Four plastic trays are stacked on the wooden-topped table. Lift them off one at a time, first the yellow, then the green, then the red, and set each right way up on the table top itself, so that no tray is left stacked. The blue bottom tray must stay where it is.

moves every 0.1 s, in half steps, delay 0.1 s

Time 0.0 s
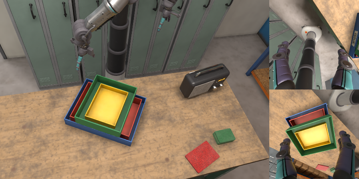C556 R468688407500600500551500586083t500450596i508549597m492549597e506608424 L557686477500600500449500414083t500550596i508451597m492451597e579619521

hold
R500482500500498500500t500504500i500496500m500496500
R500456500500496500500t500507500i500493500m500493500
R504438497498486500500t500510500i500490500m500490500
R505430493496474499500t500511500i500490500m500490500
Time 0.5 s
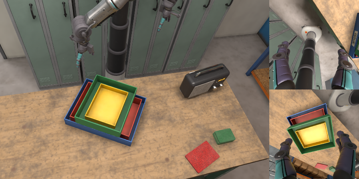C556 R468682407500600500549500587077t500455596i508544597m492544597e507606426 L557686476500600500449500414083t500550596i508451597m492451597e579619521

R507436491496466499500t500509500i500489500m500489500
R506448489496464499500t500507500i500490500m500490500
R506460487496462499500t500505500i500496500m500496500
R506470489496462499500t500505500i500496500m500496500
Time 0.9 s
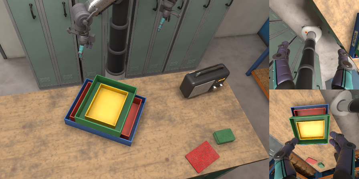C556 R470669405501600497525503597055t500466596i508532597m492532597e509598431 L557686476500600500449500414083t500550596i508451597m492451597e579619521

R508476489496462499500t500499500i500497499m500497499
R508480489495462497500t500512499i500486498m500486498
R508482489496462499500t500499500i500499500m500499500
R506484489496462499500t500501499
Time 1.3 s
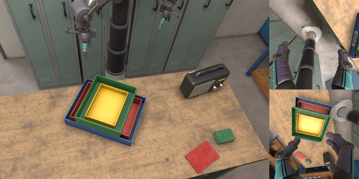C556 R471664402504600494496506600041t500472596i508524596m492524596e508594434 L557686476500600500449500414083t500550596i508451597m492451597e579619521

R509488491496462499500t500498500
R509490491496462499500
R508490489496460499500
R508490489495462497500
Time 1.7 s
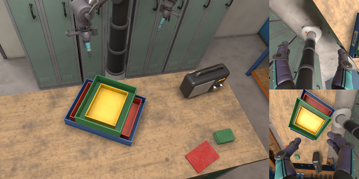C556 R473661400507600493468509594046t500471596i508528597m492528597e507592435 L557686476500600500449500414083t500550596i508451597m492451597e579619521

R506492489495462497500
R506494489496462499500
R508496489496462499500
R511496490496462499500
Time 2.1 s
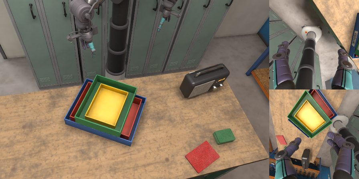C556 R475660397511599492442513581046t500471596i508529597m492529597e504590435 L557686476500600500449500414083t500550596i508451597m492451597e579619521

R509496491496462499500
R508498489496462499500
R508498489496462499500
R509498491496462499500
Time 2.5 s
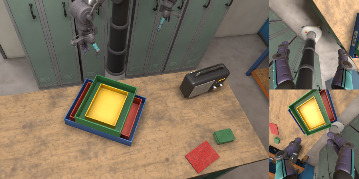C556 R477660395514599493422516560046t500471596i508529597m492529597e501588435 L557686476500600500449500414083t500550596i508451597m492451597e579619521

R509500491495464497500e480492499
R509502491495466497500
R507506491496472499500
R505514493498480500500
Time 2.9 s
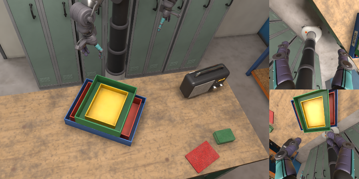C556 R479660392518598494409519537046t500471596i508529597m492529597e497587435 L557686476500600500449500414083t500550596i508451597m492451597e579619521

R504512497498488500500
hold
R498500500500498500500
R498500500
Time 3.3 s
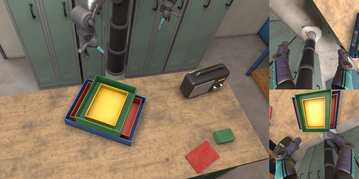C556 R480662392518598494406519529046t500471596i508529597m492529597e496588433 L557686476500600500449500414083t500550596i508451597m492451597e579619521

hold
R500502500 L500502500
R500508500e498508500 L500508502e500510500
R500518502e498520502 L500518502e500520502
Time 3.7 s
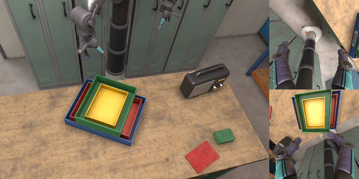C556 R480662392518598494406519529046t500471596i508529597m492529597e496588433 L557687476500600500449500414083t500550596i508451597m492451597e579619521

R500528502e500530502 L500528500e500528500
R500536500e500536500 L498536500e500536500
R500544500e498542498 L498544500e500542500
R498550500e497546496 L500550500e500548498
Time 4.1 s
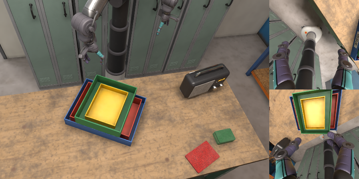C556 R480669392518598494406519529046t500471596i508529597m492529597e496594433 L557694477500600500449500414083t500550596i508451597m492451597e579625521

R498548500e499546496 L500548500e500546498
R500542500e500542500 L500542500e500542500
R500542502e500542500 L500542502e500544500
R500544502e500542500 L500544502e500544500
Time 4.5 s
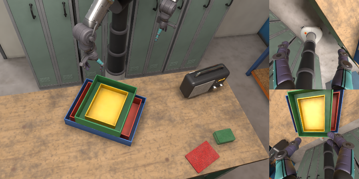C556 R480680392518598495406519529046t500471596i508529597m492529597e496604433 L557704476500600500449500414083t500550596i508451597m492451597e578635521

R500540500e500542500 L500540500e500540500
R500540500e500542500 L500540500e500540500
R500542500e500542500 L500542500e500542500
R500540500e500542500 L500540500e500542500
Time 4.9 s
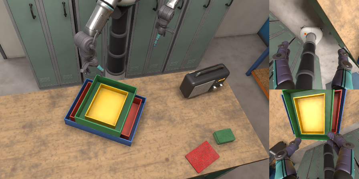C556 R480689392518598495406519529046t500471596i508529597m492529597e496613433 L557714477500600500449500414083t500550596i508451597m492451597e578644521

R500540500e500542500 L500540500e500542500
R500540502e500540502 L500540500e500542500
R500540502e500542500 L500542502e500542500
R500542500e500542500 L500542502e500542500
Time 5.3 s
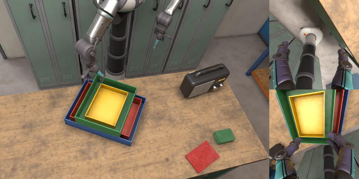C556 R480698392518598495406519529046t500471596i508529597m492529597e495622433 L557723476500600500449500414083t500550596i508451597m492451597e578653521

R500542500e500542498 L500542500e500542500
R498538500e500540500 L498538500e500540500
R498540500e500540500 L498540500e500540500
R500540500e500540500 L500540500e500540500
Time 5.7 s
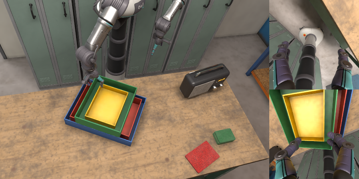C556 R480707392518598495406519529046t500471596i508529597m492529597e496632433 L557732477500600500449500414083t500550596i508451597m492451597e578662521

R500538502e500540502 L500538500e500538500
R500540500e500542500 L500540500e500542500
R500540500e500542500 L500542502e500542500
R500540500e500542500 L500540500e500542500
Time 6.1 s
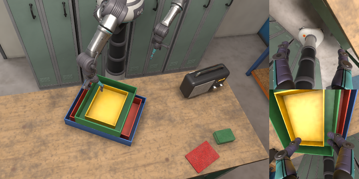C556 R480716392518598494406519529046t500471596i508529597m492529597e496640433 L557741477500600500449500414083t500550596i508451597m492451597e578671521

R500536502e500540502 L500536500e500540502
R500530502e503538506 L500528500e501534504
R500520500e503526504 L500520502e500524502
R500510500e500512500
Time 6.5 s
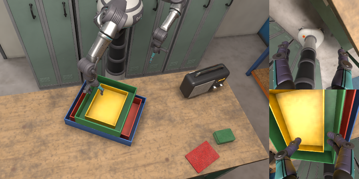C556 R480724392518598495406519529046t500471596i508529597m492529597e496649433 L557748476500600500449500414083t500550596i508451597m492451597e579680521

Re500502498
L498502500
R498500500
hold
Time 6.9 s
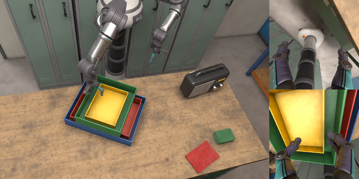C556 R480724392518598494406519529046t500471596i508529597m492529597e496651433 L557749477500600500449500414083t500550596i508451597m492451597e579681521

L500500500
R500512500
R502532500500500498500
R502546502
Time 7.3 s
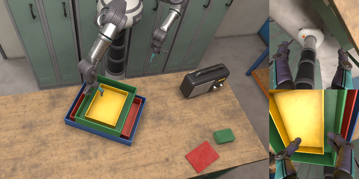C556 R480726392518598494406519529046t500471596i508529597m492529597e496651433 L557749477500600500449500414083t500550596i508451597m492451597e579681521

R502552502
R500544500
R500530500
R500528500
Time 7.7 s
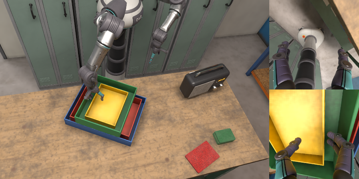C556 R480736392519598495406520529046t500471596i508529597m492529597e494655429 L557749477500600500449500414083t500550596i508451597m492451597e579681521

R502534500
R500530500
hold
hold
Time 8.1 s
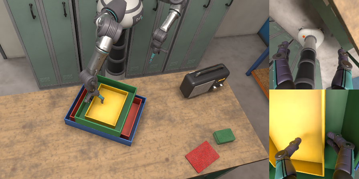C556 R480742392519598495406520529046t500471596i508528597m492528597e492659426 L557749476500600500449500414083t500550596i508451597m492451597e579681521

hold
R500500500
Rt500502500i500498500m500498500
Rt500505500i500495500m500495500
hold
Rt500505500i500495500m500495500
Rt500505500i500495500m500495500
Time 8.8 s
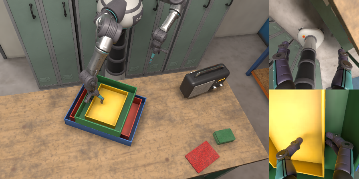C556 R480742392519598494406520529040t500474596i508525597m492525597e492659426 L557749477500600500449500414083t500550596i508451597m492451597e579681521

Rt500505500i500495500m500495500
Rt500506500i500495500m500495500
Rt500506500i500494500m500494500
Rt500506500i500494500m500494500
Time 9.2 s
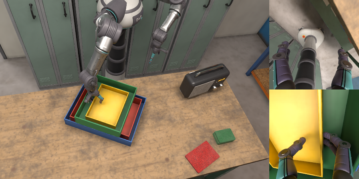C556 R480742392519598494406520529029t500480596i508521597m492521597e492659426 L557749477500600500449500414083t500550596i508451597m492451597e579681521

Rt500506500i500494500m500494500
Rt500506500i500494500m500494500
Rt500506499i500494499m500494499
Rt500506499i500493499m500493499
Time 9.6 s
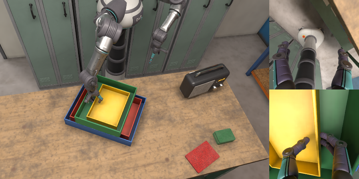C556 R480742392519598494406520529016t500487596i508515597m492515597e492659426 L557749477500600500449500414083t500550596i508451597m492451597e579681521

Rt500506500i500494500m500494500
Ri500495500m500495500
Rt500504500i500495500m500495500
Rt500504500i500494500m500494500
